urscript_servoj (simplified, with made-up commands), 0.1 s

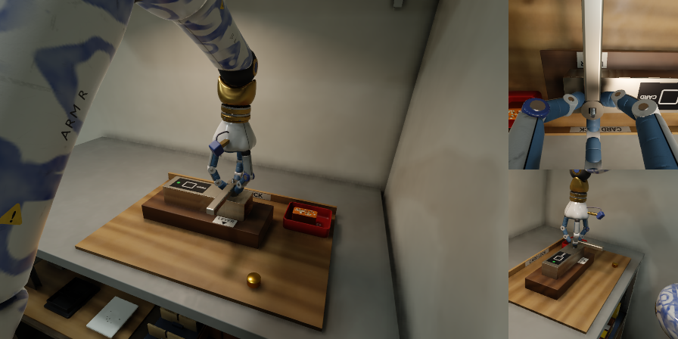R joints 10 32 5 84 -1 66 -58, 567 -51 123, -2 3 -100, 61 80 1, 20, tips 0 -19 146, 16 8 146, -15 9 146. Torso joints 454. Camera 56 -186 411, 89 15 -43, 19 -98 4
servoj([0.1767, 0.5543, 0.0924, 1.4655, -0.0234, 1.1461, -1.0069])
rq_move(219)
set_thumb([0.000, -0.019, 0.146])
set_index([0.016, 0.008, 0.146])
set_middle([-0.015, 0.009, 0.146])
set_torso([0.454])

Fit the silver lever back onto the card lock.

servoj([0.1768, 0.5597, 0.0926, 1.4679, -0.0234, 1.1392, -1.0073])
rq_move(245)
set_thumb([0.000, 0.003, 0.134])
set_index([-0.012, -0.008, 0.126])
set_middle([0.014, -0.007, 0.125])
